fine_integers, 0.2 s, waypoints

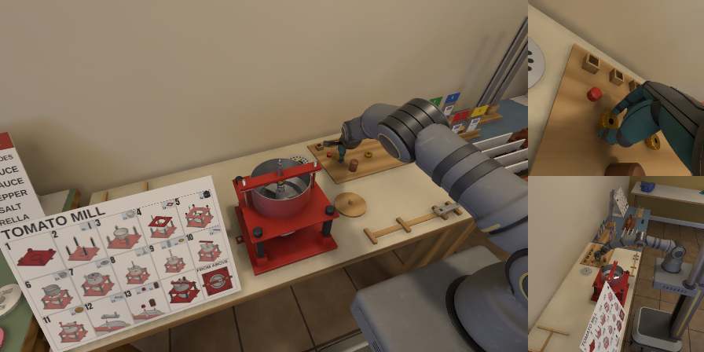R 665 -95 804, 0 0 -100, 87 -50 0, 13, tips 13 20 104, 13 55 105, 5 37 59. Base. Camera 41 370 1409, 71 -18 -68, -30 -95 -6
66477,-9483,80410,-27194,-15728,-44,1305,1278,2024,10426,1267,5501,10468,506,3677,5906,0,0,0

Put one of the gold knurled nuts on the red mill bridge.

66495,-9391,80865,-27195,-15730,-46,0,1384,3225,10149,1492,4420,10204,505,3678,5634,0,-4,0
